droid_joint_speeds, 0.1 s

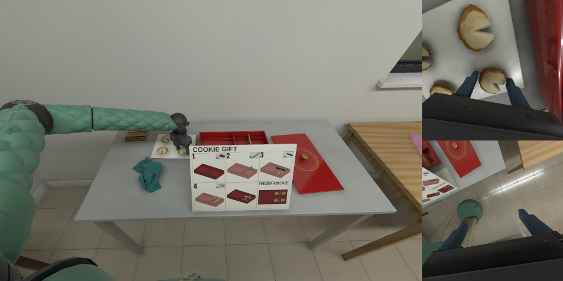R joints 37 126 -27 126 122 -85 15, 414 -595 1386, 0 0 -100, 0 -100 0, 110. L joints 74 47 -104 96 -105 67 30, 751 263 821, 0 0 -100, -41 -91 0, 62. Torso joints 807. Base. Head 9 46. Camera 139 10 1567, 69 10 -72, 15 -99 0

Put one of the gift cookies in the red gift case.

[0.00, 0.00, 0.00, 0.00, 0.00, 0.00, 0.00, 0.00, 0.00, 0.00, 0.00, 0.00, 0.00, 0.00, 0.00, 0.47, 0.000, 0.000, 0.000, 0.00, 0.00, 0.00]
